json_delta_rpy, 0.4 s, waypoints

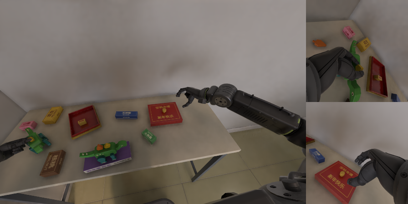R 513 -250 188, 21 42 -88, 95 12 29, 53, tips 12 6 105, 20 72 106, 6 72 105, -8 34 55, -18 33 50. L 508 500 91, 51 -83 -22, -68 -54 49, 11, tips 13 -23 104, 13 -57 105, 6 -37 57, -8 -35 50, -18 -34 45. Base. Camera 133 -17 586, 70 -15 -70, -21 -98 0

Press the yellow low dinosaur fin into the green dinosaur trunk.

{"right": {"position": {"x": -0.2, "y": 0.0, "z": 0.1}, "grip": 0.65, "thumb": {"thumb_x": 0.0, "thumb_y": -0.2, "thumb_z": 0.0}, "index": {"index_x": 0.0, "index_y": -0.1, "index_z": 0.0}, "middle": {"middle_x": 0.0, "middle_y": -0.2, "middle_z": 0.0}, "ring": {"ring_x": 0.0, "ring_y": 0.0, "ring_z": 0.1}, "little": {"little_x": -0.5, "little_y": 0.1, "little_z": -0.7}}, "left": {"position": {"x": -0.9, "y": 0.1, "z": 3.2}, "rotation": {"roll": 3.2, "pitch": -4.3, "yaw": -0.1}, "grip": 0.17, "thumb": {"thumb_x": 0.0, "thumb_y": 2.0, "thumb_z": 0.0}, "index": {"index_x": 0.0, "index_y": -0.4, "index_z": 0.0}, "middle": {"middle_x": 0.0, "middle_y": 0.0, "middle_z": 4.0}, "ring": {"ring_x": 0.0, "ring_y": 1.0, "ring_z": 4.4}, "little": {"little_x": -0.1, "little_y": 2.0, "little_z": 3.2}}}
